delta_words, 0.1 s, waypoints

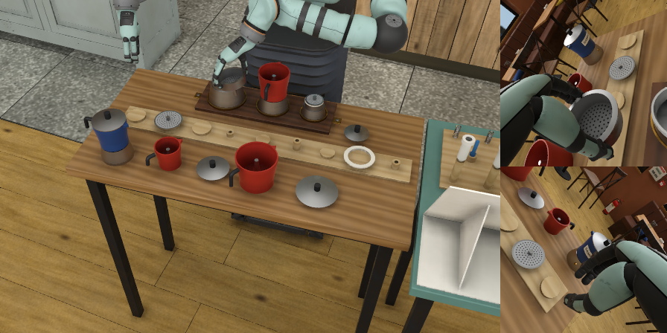R -308 817 1179, 0 100 0, -3 0 -100, 24, tips 13 21 104, 18 57 105, 4 58 105. L -56 833 1102, -1 100 1, 83 0 55, 68, tips 13 0 105, 18 -83 106, 3 -78 106. Base. Camera 1788, -1 73 69, 100 1 0

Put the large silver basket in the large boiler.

R right 1 open 1t500500500i500500500m500500500 L left 10 away 50 tipaway 0 close 15t500488501i499510502m500503500 B500499500
